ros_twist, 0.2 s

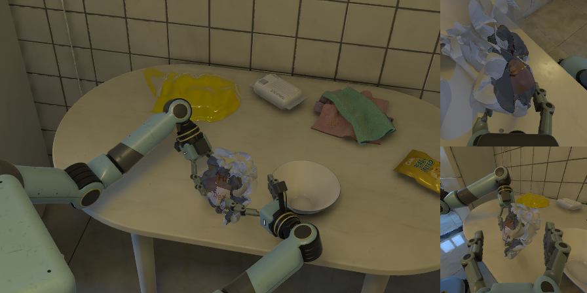R 639 65 153, 3 98 -17, 100 -3 -1, 104. L 630 198 57, 11 -64 -76, -99 -9 -7, 65. Camera 15 -733 1234, 41 61 -68, 83 -55 1

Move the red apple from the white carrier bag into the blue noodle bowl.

right_twist: {linear: {x: 0.000, y: 0.000, z: 0.000}, angular: {x: 0.00, y: 0.00, z: 0.00}}
right_gripper: {position: 0.104}
left_twist: {linear: {x: 0.000, y: 0.000, z: 0.000}, angular: {x: 0.00, y: 0.00, z: 0.00}}
left_gripper: {position: 0.057}
